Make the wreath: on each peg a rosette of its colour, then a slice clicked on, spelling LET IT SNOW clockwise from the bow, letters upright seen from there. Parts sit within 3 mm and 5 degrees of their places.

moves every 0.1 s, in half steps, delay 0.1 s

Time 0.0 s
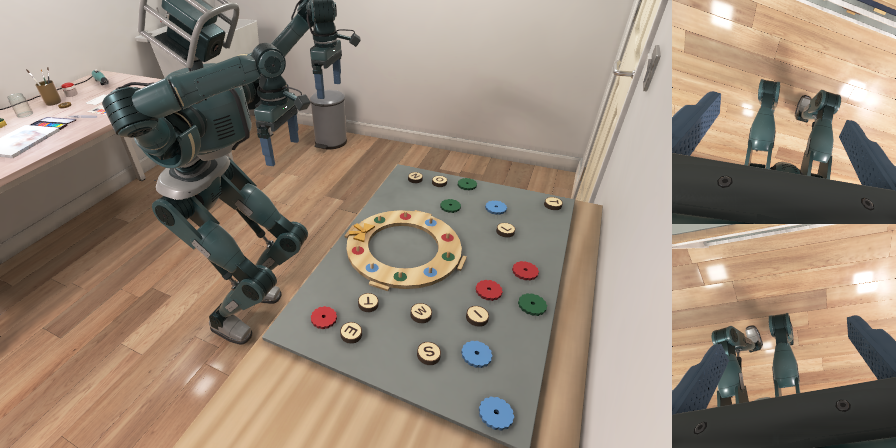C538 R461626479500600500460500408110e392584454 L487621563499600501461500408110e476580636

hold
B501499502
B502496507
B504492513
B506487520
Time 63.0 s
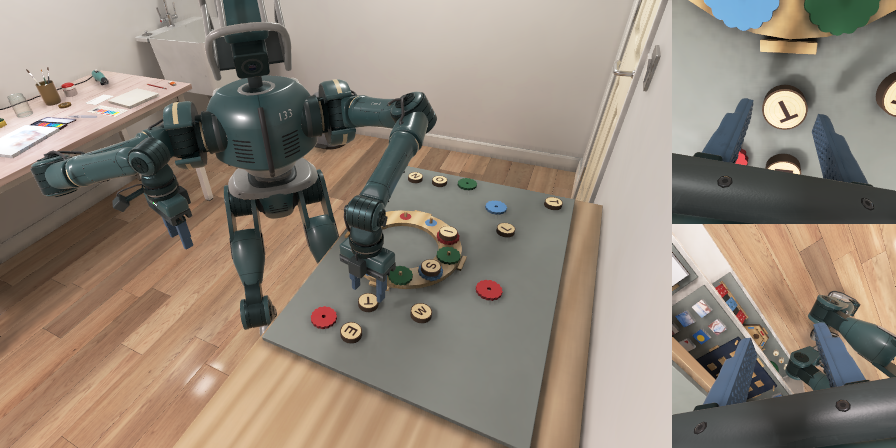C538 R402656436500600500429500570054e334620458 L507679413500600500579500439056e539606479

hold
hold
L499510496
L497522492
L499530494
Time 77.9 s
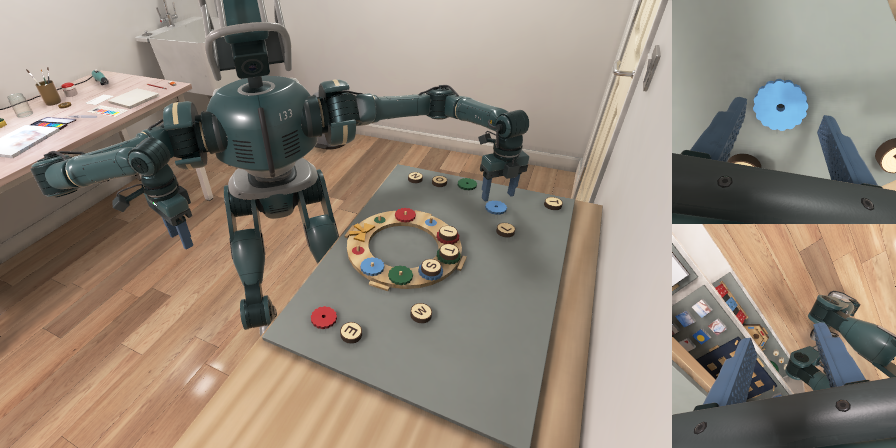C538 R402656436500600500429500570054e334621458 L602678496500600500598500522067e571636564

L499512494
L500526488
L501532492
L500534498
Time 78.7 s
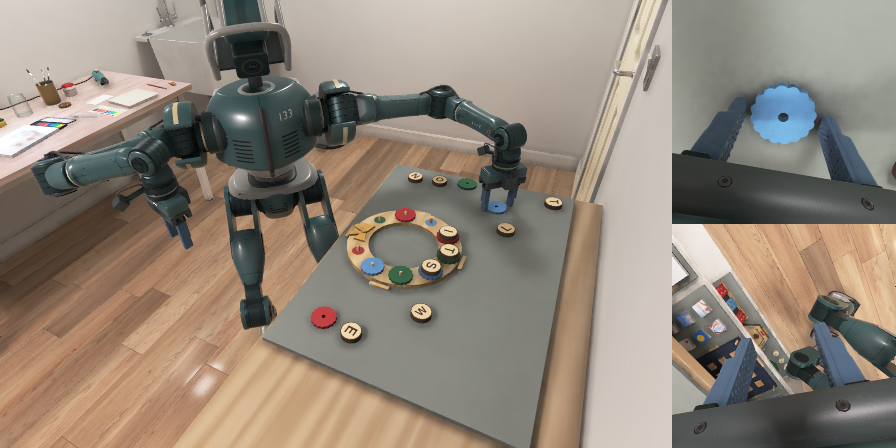C538 R402656436500600500429500570054e334621458 L602687494500600500598500522067e572635563

hold
L500500500500500500485
hold
hold
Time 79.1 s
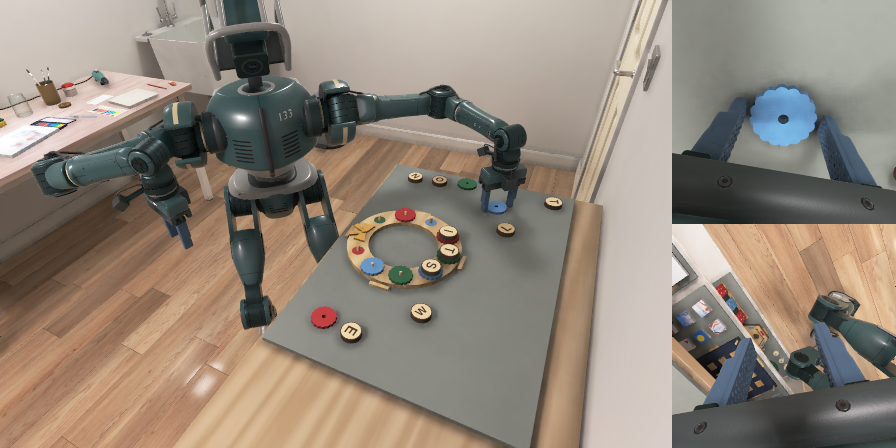C538 R402656436500600500429500570054e334621458 L602687494500600500598500522058e572635563

hold
hold
hold
L500478500
L496456497
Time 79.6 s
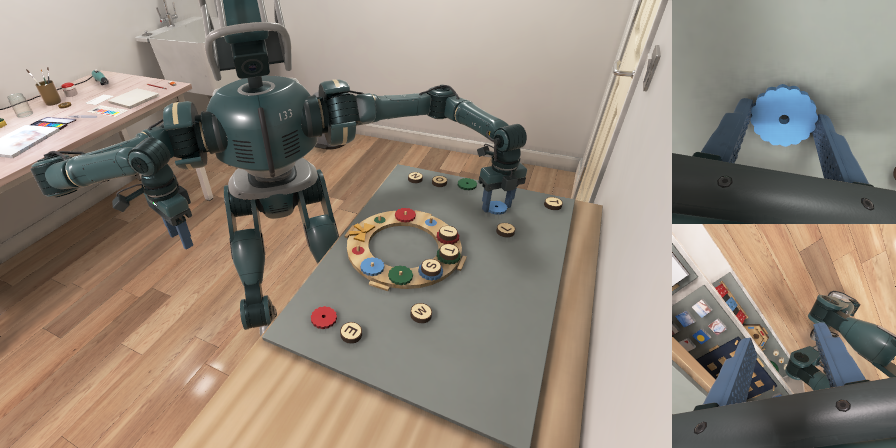C538 R402656436500600500429500570054e334621458 L602685494500600500598500522057e572635563

L483444494500498500500
L461444490500496500500
L428456482500492500500
L399472474500488500500e501504496
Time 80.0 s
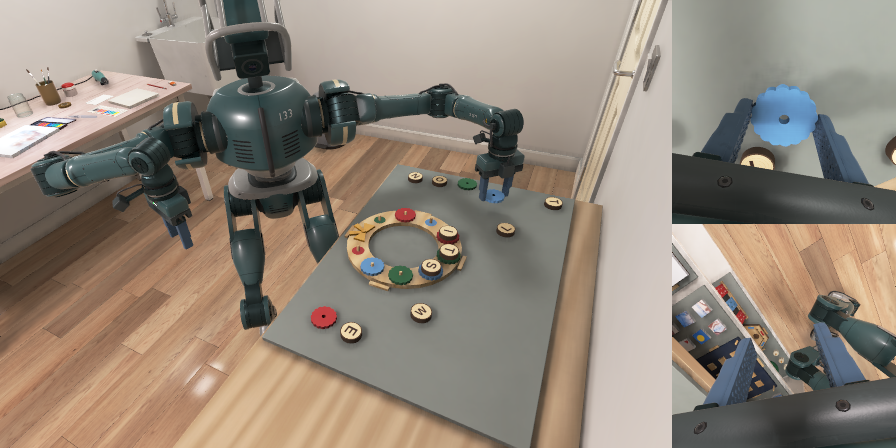C538 R402656436500600500429500570054e334621458 L593674492500600500597500525057e572635563

L383486469500486500500e503498492
L377496469500486502500e504492482
L379500469500486502500
L387500470498486502500
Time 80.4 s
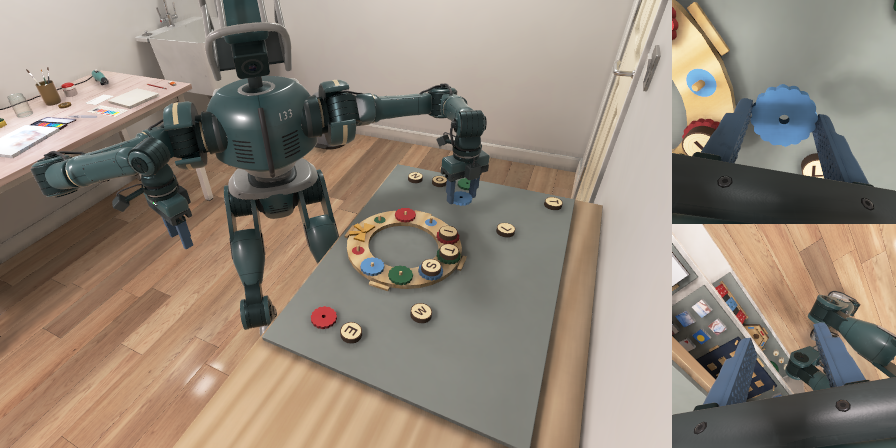C538 R402656436500600500429500570054e334621458 L568672486501600500594499535057e573633560

L414502478500490502500
L445502486500494502500
L473502492
L492500497500498502500
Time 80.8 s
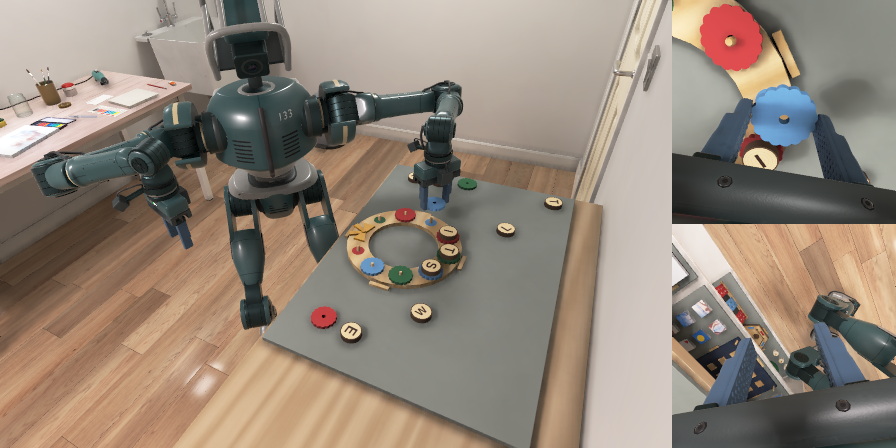C538 R402656436500600500429500570054e334621458 L554673483500600500592499540057e574629555

hold
hold
hold
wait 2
L495506489
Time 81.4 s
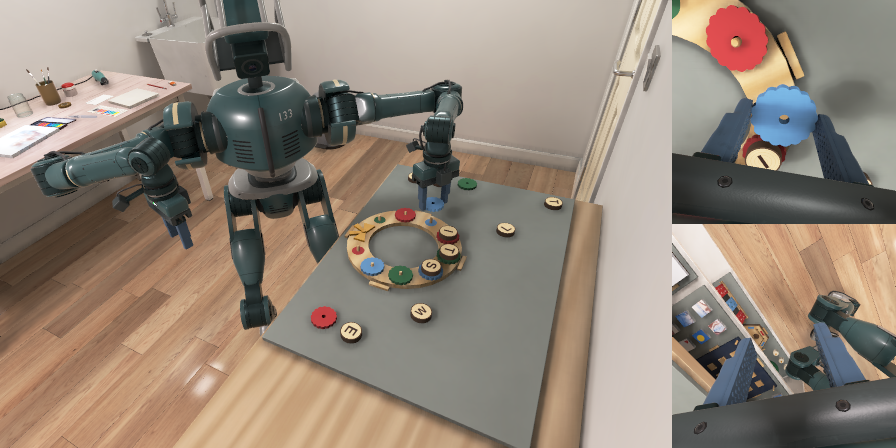C538 R402656436500600500429500570054e334621458 L554673483500600500591500540057e574629555

L493510481
L494516483
L495518489
L499524494498498500500
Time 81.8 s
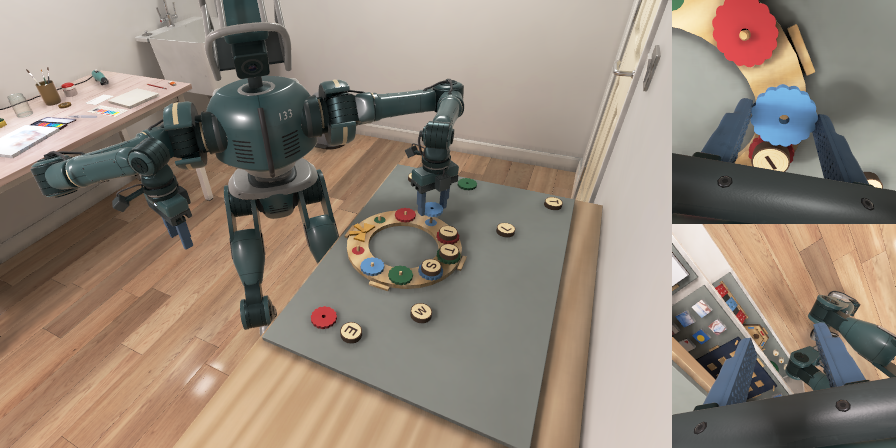C538 R402656436500600500429500570054e334621458 L553676480500600501591500541057e574627551

L500528498
L500528500
L500524500
L500522500
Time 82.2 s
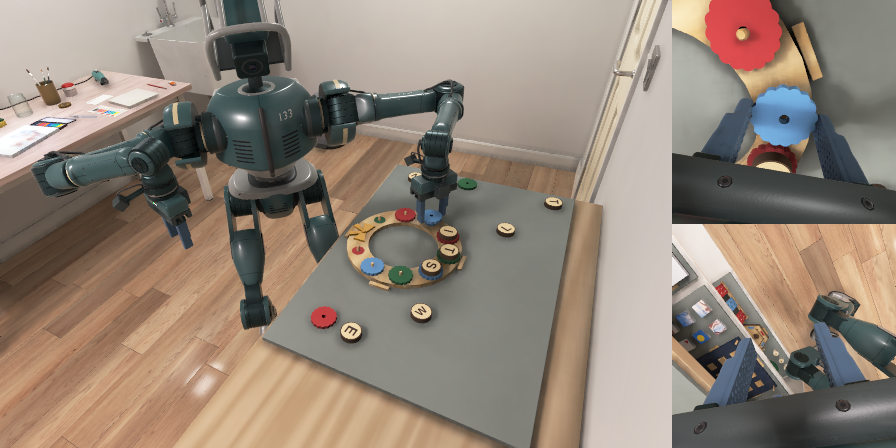C538 R402656436500600500429500570054e334621458 L553681479500600500591500541057e574628552

L500518500
L500512502
hold
hold
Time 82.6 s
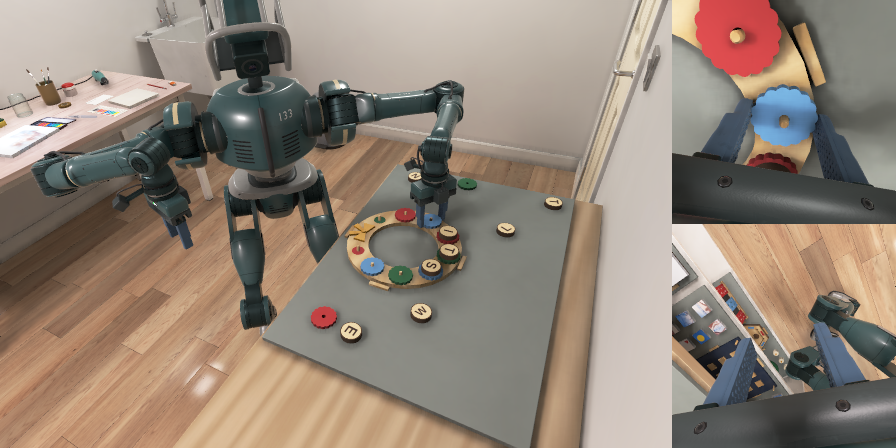C538 R402656436500600500429500570054e334621458 L553684479500600500591500541057e574628552

L500500500500502500510
L500500500500502500507
hold
hold
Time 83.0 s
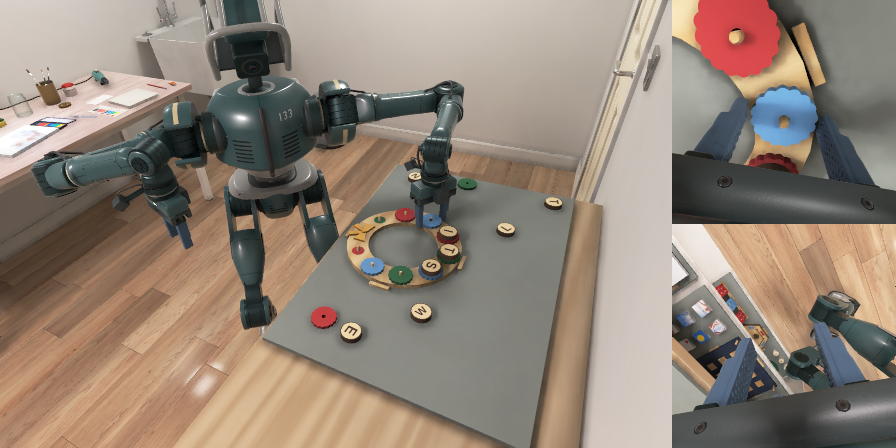C538 R402656436500600500429500570054e334621458 L553684479500600500591500541064e574628552

L500496500
L500478500
L502460500
L518452504
L539456508500502500497
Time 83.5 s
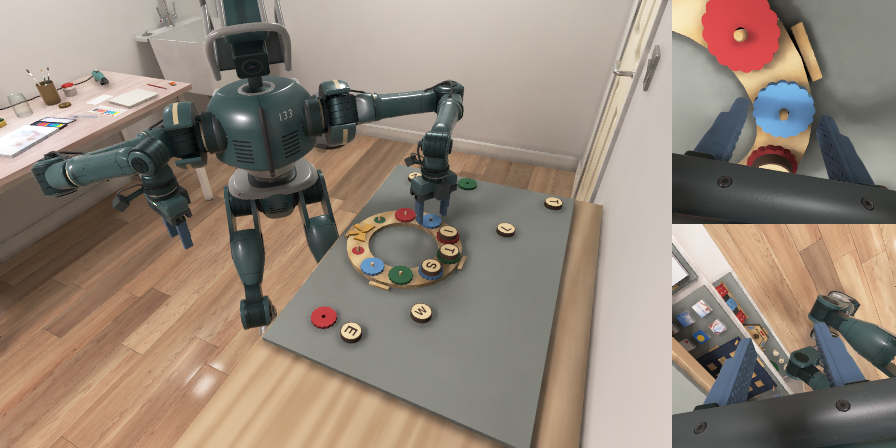C538 R402656436500600500429500570054e334621458 L553678479500600500591500540064e574628553

L573474514498504498497
L602492520496506497500
L617502527496508497500e489528535
L621502527496508497500e492524525
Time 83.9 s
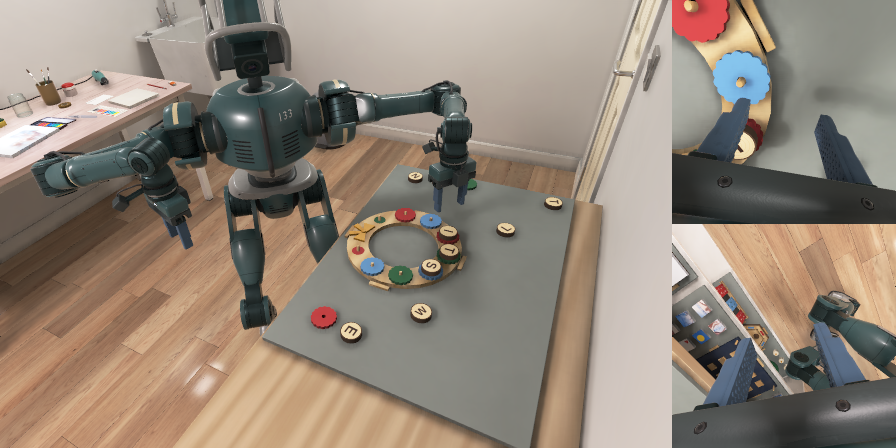C538 R402656436500600500429500570054e334621458 L571674483501600497593500537061e573632559

L626500526496508497500e496514514
L626500526496508497497e497508506
L626502526495508495500
L626502526495508495500
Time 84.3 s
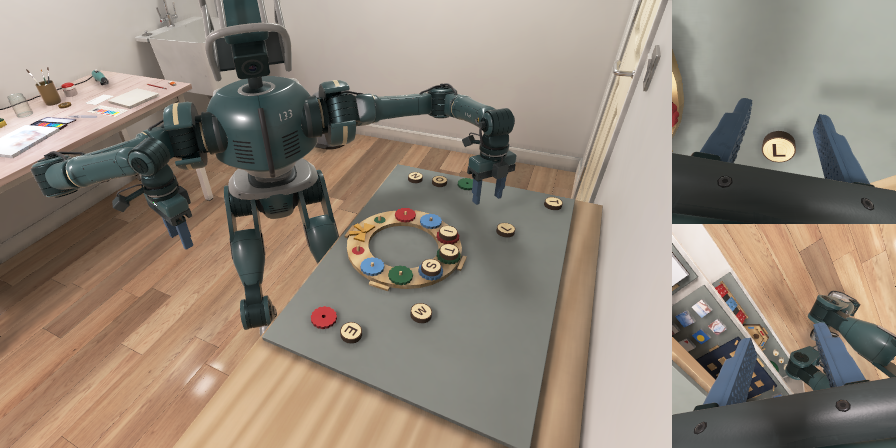C538 R402656436500600500429500570054e334621458 L598673488501600493595501531058e572634561

L626502526494508497500
L624500524494510497500
L618506523497508495500
L608514521497508495500
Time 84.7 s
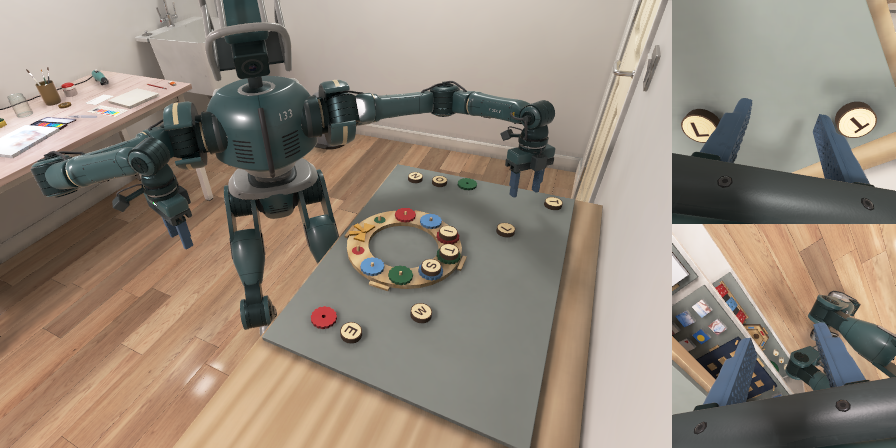C538 R402656436500600500429500570054e334621458 L625674493501599489597501525058e574629554

L583518516496506497500
L557518510498504498500
L532512502
hold
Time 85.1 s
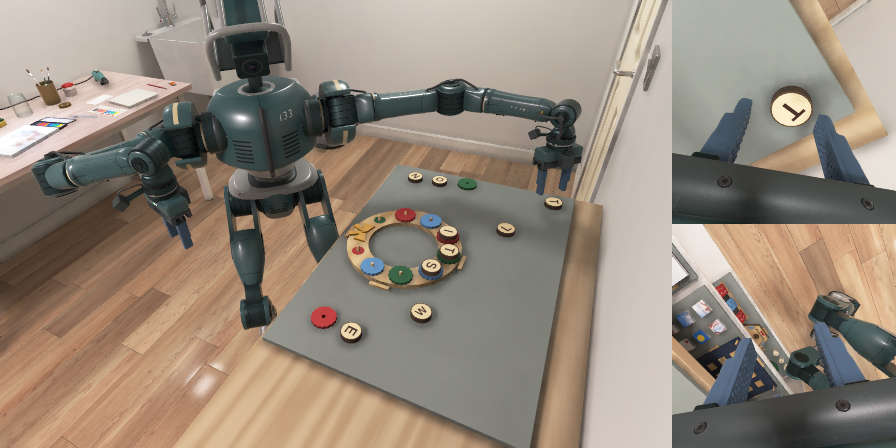C538 R402656436500600500429500570054e334621458 L640678496502599487598501522058e575624543

hold
L500500498
hold
L501506494
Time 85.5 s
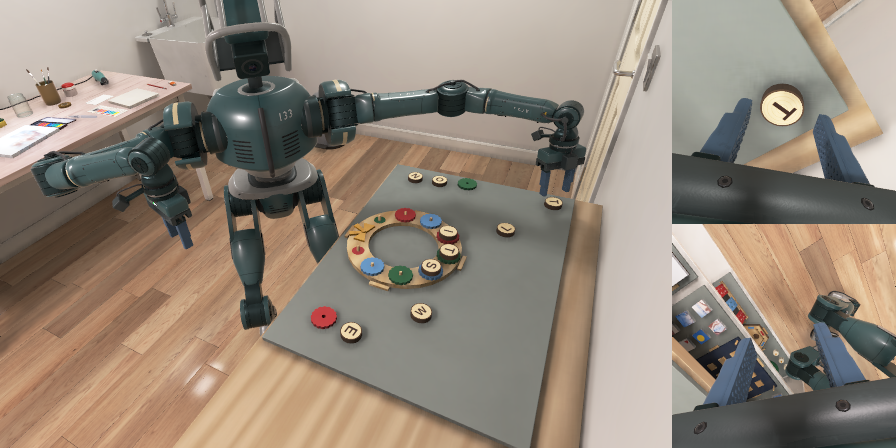C538 R402656436500600500429500570054e334621458 L641678496503599487598500522058e575624542

L502512488
L502516488
L501518490
L501522496
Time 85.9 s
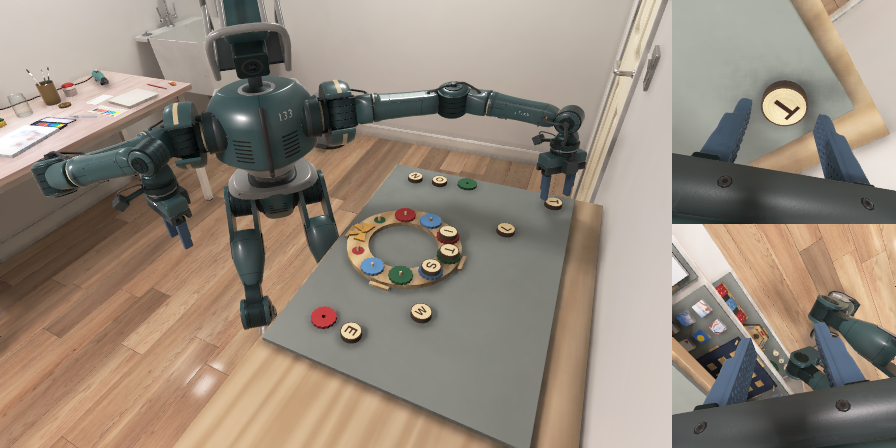C538 R402656436500600500429500570054e334621458 L641681494503599487598500522058e575624540

L500526498
L500522500
L500516500
L500508500
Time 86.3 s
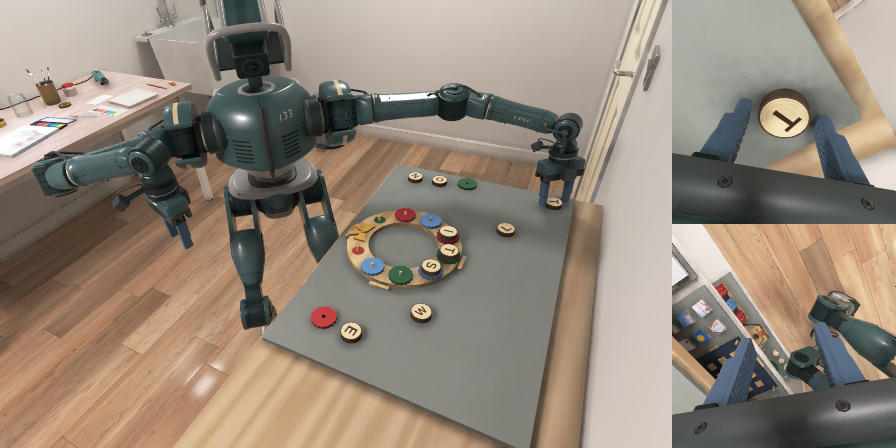C538 R402656436500600500429500570054e334621458 L641686494503599487598500522058e575626539

L500504500
hold
L500500500500500498479
hold
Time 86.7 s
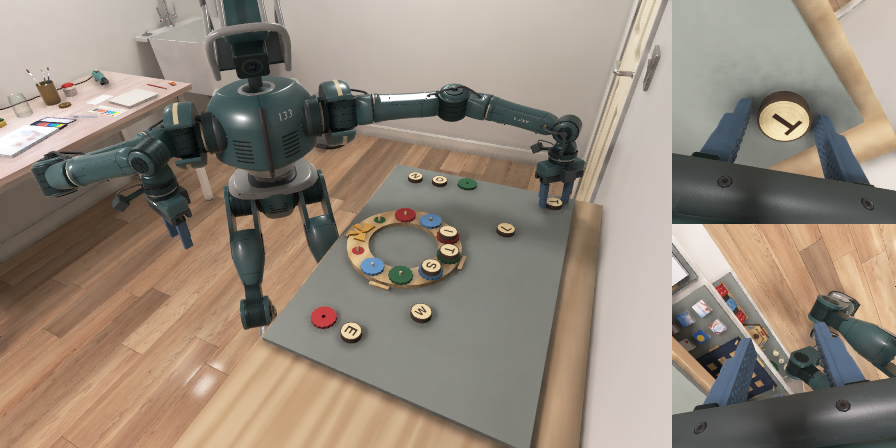C538 R402656436500600500429500570054e334621458 L641686494503599487598500522052e575626540

L500500500500500500500
hold
hold
L500500500
L500500500500500500490
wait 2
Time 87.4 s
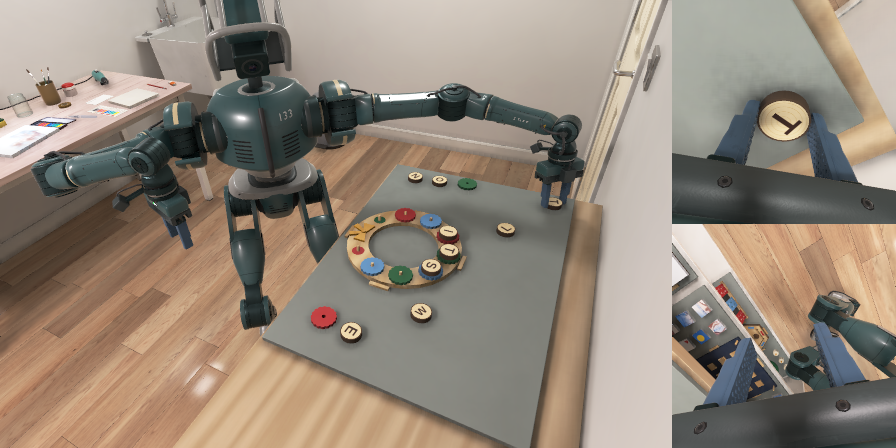C538 R402656436500600500429500570054e334621458 L641686494503599487598500522044e575626540

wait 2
L500478500
L498456500
L482446496500502500500
L461446492
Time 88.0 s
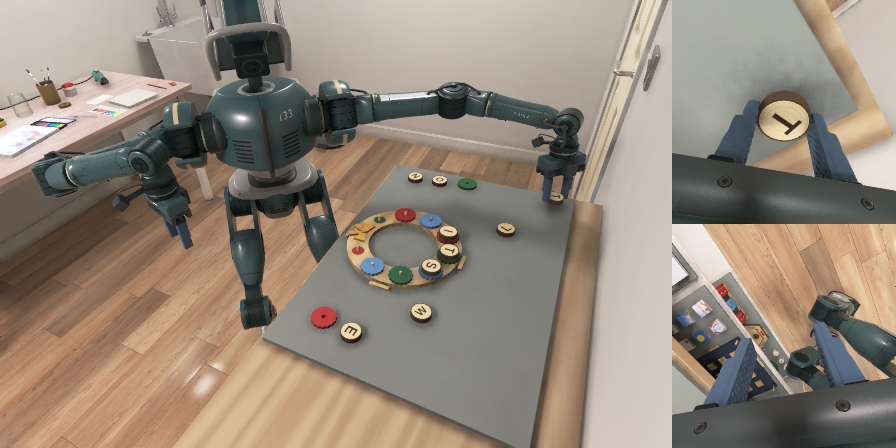C538 R402656436500600500429500570054e334621458 L640679493503599487598500521044e575624542

L433458489500504502500
L407472483498508502500
L390486480500508500500
L380494479500508500500e487538549
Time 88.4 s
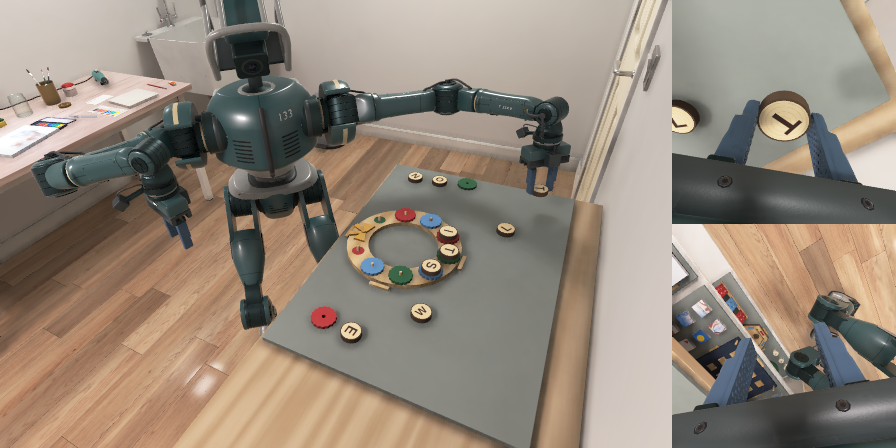C538 R402656436500600500429500570054e334621458 L621672490503599486599499517044e574630557

L376500476500510502500e488536539
L372502476499510504500
L372502478499510504500
L372502478500510502500
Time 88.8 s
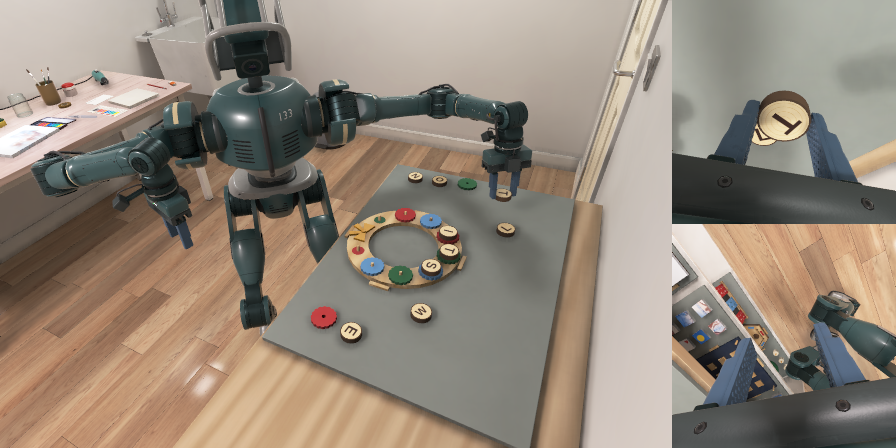C538 R402656436500600500429500570054e334621458 L594671486502599486600499510044e571636564

L372502476500510502500
L372502476500510502500e503496492
L376502476499510504500e505492478
L382502477501510504500e510482473
